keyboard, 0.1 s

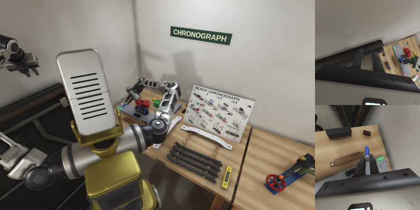R -237 717 966, -62 79 -6, -66 -47 58, 13. L -621 347 714, -25 82 52, 90 0 43, 26. Base. Camera 886, -1 61 79, 100 1 0

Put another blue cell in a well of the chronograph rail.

R> d15 r3 w5 i5 e1 l6 x4
